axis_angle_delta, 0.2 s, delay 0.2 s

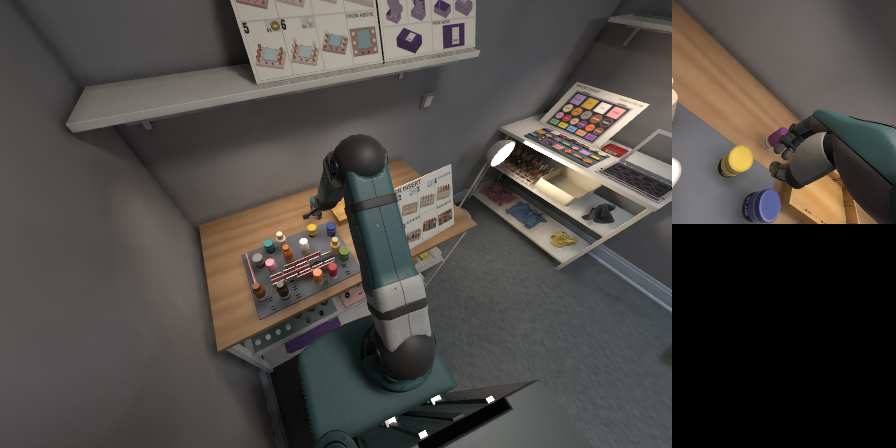R 650 7 129, 2 -5 -100, 100 5 2, 12, tips 16 36 122, 23 62 124, 7 63 124. Base. Head -19 51. Camera 12 148 860, 60 -21 -77, -33 -94 0

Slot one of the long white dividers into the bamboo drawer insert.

position: -9.6 0.6 1.2; rotation: -0.48 0.18 0.86 3.3; gripper: 0.0; thumb: 0.1 1.2 -0.4; index: -0.1 -0.6 -0.1; middle: -0.1 -0.7 -0.1
